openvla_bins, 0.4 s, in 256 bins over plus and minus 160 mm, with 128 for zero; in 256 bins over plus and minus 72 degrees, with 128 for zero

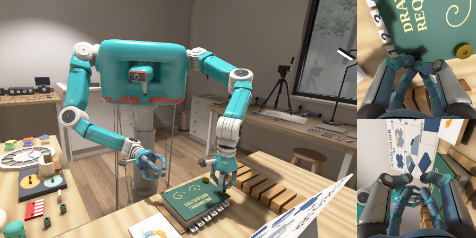R -64 181 669, 63 28 -72, 44 64 63, 20, tips 0 -17 123, 17 0 123, 0 17 123, -17 0 123. L 150 234 678, -5 96 29, -92 -15 37, 0, tips 0 4 120, 13 0 124, 0 -6 119, -14 0 124. Base. Camera 477, 5 -96 -29

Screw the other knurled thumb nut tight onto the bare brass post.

128 128 128 128 128 128 40 128 128 128 128 128 128 128 128 128 128 128 128 128 128 128 128 128 128 71 128 147 132 151 128 134 128 110 133 106 128 134 128 128 128
